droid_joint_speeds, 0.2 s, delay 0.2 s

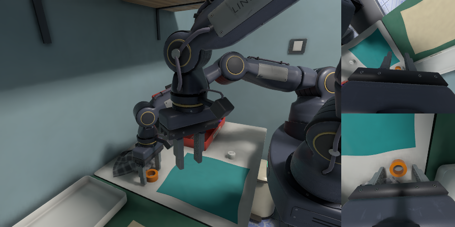R joints -36 89 6 36 -23 69 48, 530 201 22, 0 0 -100, 0 100 0, 78. L joints -22 2 -35 120 -22 56 -35, 332 316 210, 0 -1 -100, 57 82 0, 35. Torso joints 537. Base. Camera 190 631 451, 47 -81 -36, -87 -49 -4

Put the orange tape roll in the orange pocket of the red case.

[0.00, 0.01, 0.00, -0.02, 0.00, 0.02, 0.00, 0.73, 0.00, 0.00, 0.00, 0.00, 0.00, 0.00, 0.00, 0.68, 0.000, 0.000, 0.000, 0.00]
